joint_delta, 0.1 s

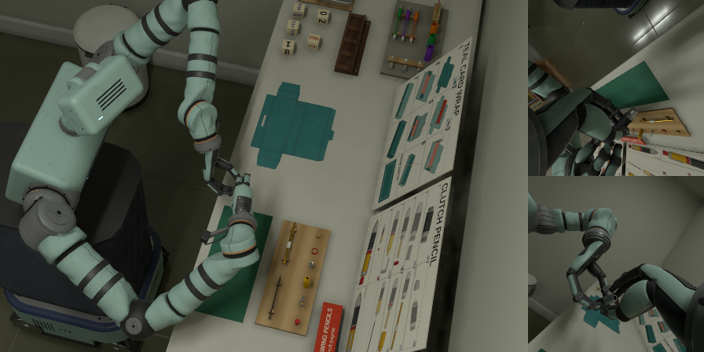R joints 76 43 -22 92 -79 82 121, 533 -28 173, -24 64 -73, 2 76 65, 25, tips 13 20 105, 18 59 106, 3 59 106. L joints 154 57 -112 125 90 -37 -37, 521 -6 150, 89 -15 -42, 42 65 64, 10, tips 12 -26 105, 17 -48 105, 3 -48 105. Torso joints 92. Base. Camera 794 -970 1777, -11 52 -84, 97 24 2

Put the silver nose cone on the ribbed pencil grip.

R575476449387526679128501t499500500i500499500m500499500 L500501500501499500501490t502479492i499513495m501508496 B500500500
